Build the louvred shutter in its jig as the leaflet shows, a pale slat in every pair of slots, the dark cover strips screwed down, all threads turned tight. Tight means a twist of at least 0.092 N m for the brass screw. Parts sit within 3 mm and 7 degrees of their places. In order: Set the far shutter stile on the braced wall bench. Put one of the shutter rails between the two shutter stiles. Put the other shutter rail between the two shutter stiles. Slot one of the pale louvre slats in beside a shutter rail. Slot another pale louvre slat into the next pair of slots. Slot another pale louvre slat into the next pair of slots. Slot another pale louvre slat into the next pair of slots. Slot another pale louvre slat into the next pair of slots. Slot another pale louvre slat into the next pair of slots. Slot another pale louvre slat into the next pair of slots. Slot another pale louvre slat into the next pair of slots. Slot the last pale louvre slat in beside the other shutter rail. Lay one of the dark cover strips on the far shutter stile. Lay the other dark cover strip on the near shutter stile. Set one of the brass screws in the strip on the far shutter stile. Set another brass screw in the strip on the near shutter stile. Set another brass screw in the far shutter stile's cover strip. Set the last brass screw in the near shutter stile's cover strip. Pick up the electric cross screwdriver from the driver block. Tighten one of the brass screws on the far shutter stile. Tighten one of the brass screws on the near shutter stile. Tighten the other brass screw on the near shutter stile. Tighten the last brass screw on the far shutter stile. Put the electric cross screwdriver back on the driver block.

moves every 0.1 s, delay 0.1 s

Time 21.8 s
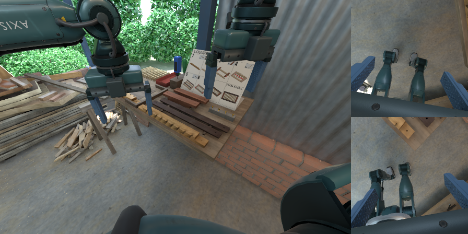C539 R534541320500600499596500527110e602498290 L468559318500600500596500528110e406509276 E483539

hold
R500497500 L500497500
R500490500e500491500 L500490500e500491500
R500482500e500482500 L500482500e500482500
R500477500e500477500 L500477500e500477500
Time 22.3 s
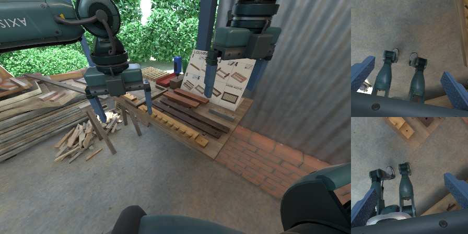C539 R534540320500600499596500527110e602499290 L468558318500600499596500528110e406510276 E483539

R500479500e500478500 L500479500e500478500
R500483500e501481500 L500483500e500481500
R500491500e501489500 L500491500
L500498500
